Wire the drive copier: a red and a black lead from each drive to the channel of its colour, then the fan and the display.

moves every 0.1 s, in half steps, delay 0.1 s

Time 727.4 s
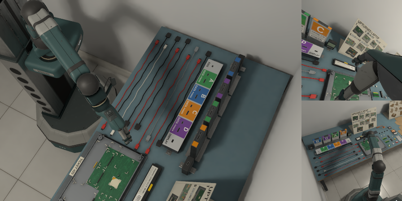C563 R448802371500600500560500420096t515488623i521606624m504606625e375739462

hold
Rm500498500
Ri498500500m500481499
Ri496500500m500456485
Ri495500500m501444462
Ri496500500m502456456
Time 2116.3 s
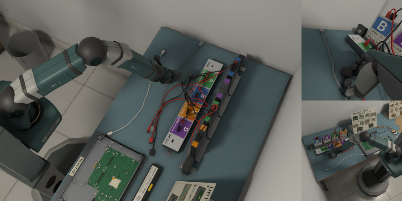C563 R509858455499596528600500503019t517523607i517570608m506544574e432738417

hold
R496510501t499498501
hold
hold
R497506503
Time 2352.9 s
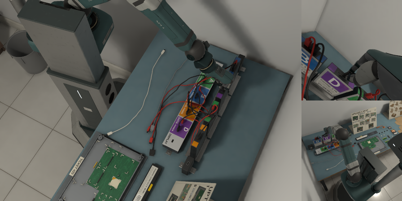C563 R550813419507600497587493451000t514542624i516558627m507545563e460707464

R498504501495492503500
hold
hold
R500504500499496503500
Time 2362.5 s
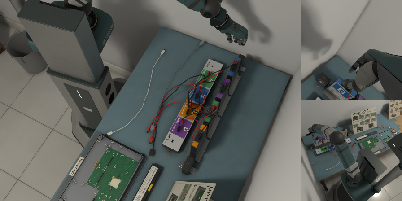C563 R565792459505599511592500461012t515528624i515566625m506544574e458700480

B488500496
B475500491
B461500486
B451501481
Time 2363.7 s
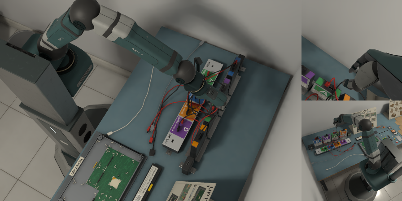C563 R536792384507599510585500448012t515528624i515566625m506544574e434700420

R501500504 B486500496
hold
hold
hold
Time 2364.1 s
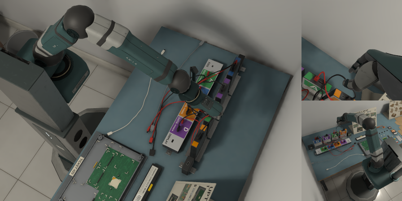C563 R534792380507599510585500447012t515528624i515566625m506544574e432700417

hold
hold
hold
R518502542503498497500
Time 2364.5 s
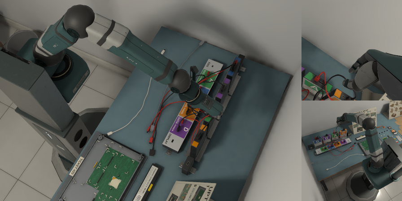C563 R534792380507599510585500447012t515528624i515566625m506544574e432700417

R532504582507494497500
R537510601507492497500
R532518595507494497500
R518534560506496498500
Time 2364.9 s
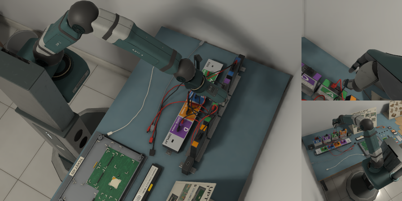C563 R541794398508598515587500451012t515528624i515566625m506544574e435701423

R506550526502498499500
R497550505500498500500
R495540497
R496522495
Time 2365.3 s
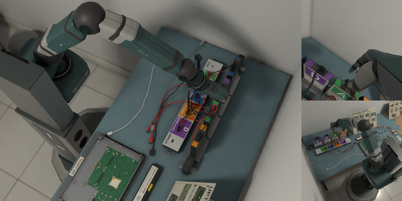C563 R541804401508598516588500452012t515528624i515566625m506544574e439704422

R497506497500500500500
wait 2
R500500500
hold
R499514498
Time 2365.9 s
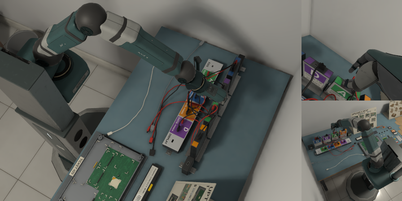C563 R541805401508598516588500452012t515528624i515566625m506544574e439704422

R497538493498498501500
R496552488
R493544485498500501500
R493526488
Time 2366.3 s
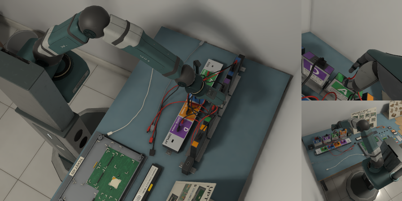C563 R540813399507599515588500453012t515528624i515566625m506544574e442708421

hold
R497506500
R498504501500500500500t500505500i500496500
hold
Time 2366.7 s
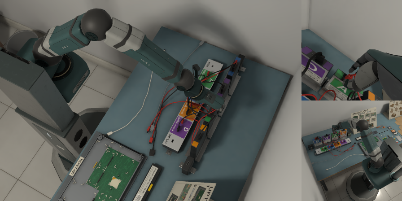C563 R540815398508599514588500452012t515528624i515566625m506544574e443708420

Rt500505500i500496500
Rt500504500i500496500
Rt500504500i500496500
Rt500504500i500496500
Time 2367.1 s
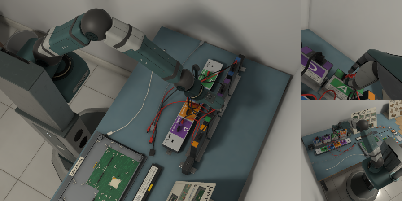C563 R540815397508599514588500452004t515534624i516561625m506544574e443708420

Rt500504500i501495500
R500502500t500499500i501496500
Ri501495500
Ri500495500
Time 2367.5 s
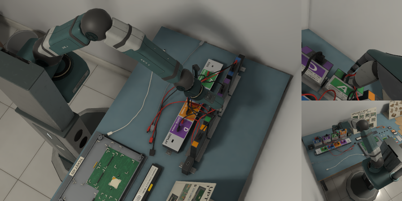C563 R540815397508599514588500452000t515535625i516556625m506544574e443708420

Ri500495500
Rt501514496i502489496m500500499
Rt503527490i505477488m500500497
Rt504536484i507468481
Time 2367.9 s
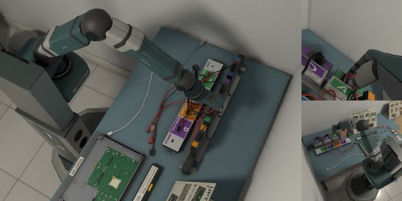C563 R540815397508599514588500452000t516535624i517553626m506544573e443708420

Rm500500497
Rm500500497
R501502502m500500497
Rt504534483m500500497
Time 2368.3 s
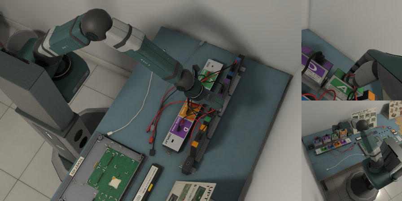C563 R540815397508599514588500452000t516537625i516553625m506544569e443708420

R503502500
Rm500500497
hold
R504502499
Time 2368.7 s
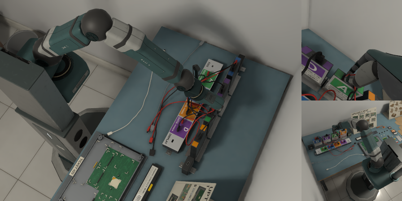C563 R540815397507599514588500452000t515537624i516553625m506545566e443708420

Rm500500497
hold
hold
hold
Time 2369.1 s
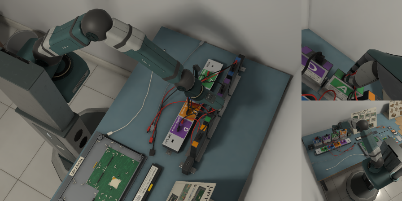C563 R540815397507599514588500452000t515537624i516553625m506545563e443708420

hold
R503496500t506541477i509462475
R503492500t506542475i509461473
R503490498i509460473
R503486497t506542475
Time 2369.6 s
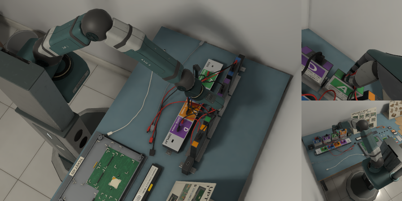C563 R540815397507599514588501452000t515538624i516553625m506545563e443708420

R504482499
R504480499
hold
hold
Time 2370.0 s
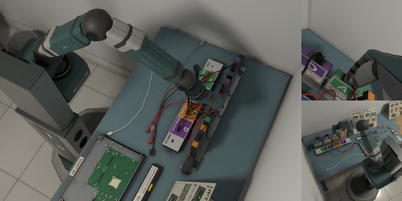C563 R540814397506599514588501452000t515538624i516554626m506545563e442708420

hold
hold
hold
Rt507541476i510458472
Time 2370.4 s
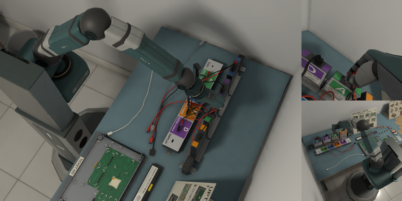C563 R540812397508599514588500452000t514539624i516555626m506545563e442707420

R498498501t506538479i508461475
R496492501t507536481i508462477
R497490503t506534483i507464479
R498494501t507533483i507465480
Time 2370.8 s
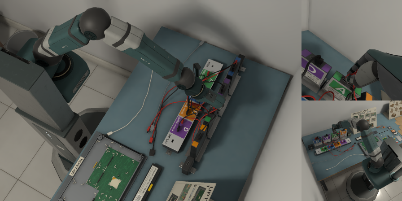C563 R540811397508599514588500452000t512539623i517554626m506545563e441706420

R500498500t507532484i507466481
Rt508532485
Rt508531485i506467482
R500492500
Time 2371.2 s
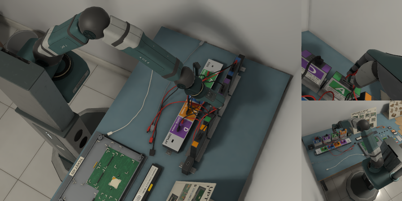C563 R540811397508599514588500452000t510539624i517554626m506545563e441706421

R500478500i506468483
R498462497
R491450492498500501500
R483454475497500502500
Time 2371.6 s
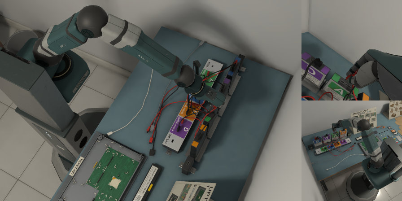C563 R540805397507599514588500452000t506540623i517551625m506545563e438703421

R470468447493500503500
R463484425490500503500t510512495i502494496
R457494417489500506500i501496497
R462498430491500505500t509512495i501494496
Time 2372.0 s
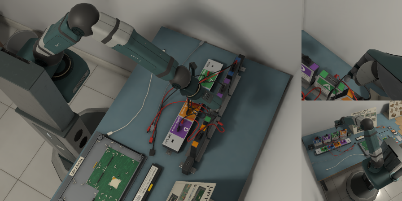C563 R533799385505600508588499452000t509555617i520532616m506545562e433700417

R480498462t509513494
R494500489498500501500
hold
R500500500t509511494i502493495
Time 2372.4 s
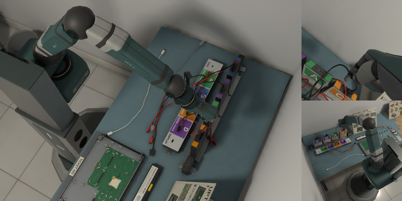C563 R529799378503600505588499452000t509556617i520532617m506545563e432700416

R504494492t508506496i501498498m500499501
R509488483498500501500t506489502i498516506m500500502
R517482471t504472506i497533510m500497507
R524476460497500502500t503468507i496538509m500499507
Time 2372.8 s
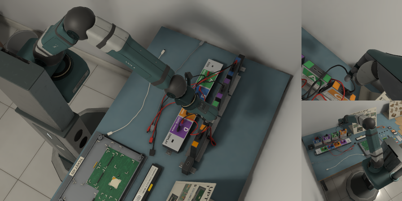C563 R531797376503600505588500452000t509553617i520535617m506545564e433701415

R529478453t504473506m500500506
R535488451497500502500t504485503i499517502m500500503
R535494454m500500502
R530496463497500500500i499501500m500499504
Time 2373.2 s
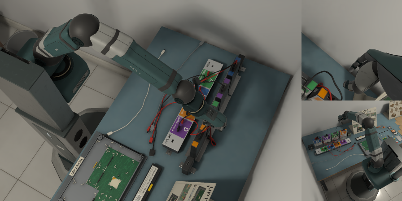C563 R537794366501600503588501453018t513524624i517571626m506544571e438707410

R517496476t501500500
Ri499499500
Rt501501500
hold
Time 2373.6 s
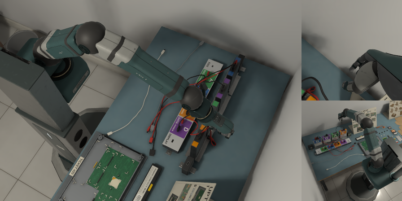C563 R540793362501600502588500452019t514523624i516571626m506543574e439709409

Rt500499501i499498500
R492498506500504497500t500503501i499494500
R477496516502508490500t500504500
R460492527503512485500t500506500i500495500
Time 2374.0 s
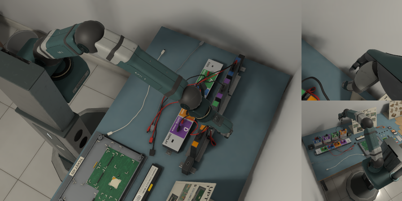C563 R539793363504600503587498450015t515525625i515567626m506543574e437706410

R448490534505516478500t500502499i500497499
R442492536507520474500t501509498i502490497m500501499
R439496533509520473500t500501500i500499500m500501500
R442504526506518472500t501508498i501492498m500500499
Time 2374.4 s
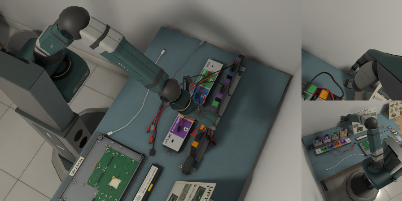C563 R527791371523597505577485438005t515531623i516559624m506544574e426696416

R447514517503518469500t501515495i502486495m500500497
R452518510503516469500t500499501i500504501m500500501
R452518508505516468500i499509502
R451518509504516466500m500500502
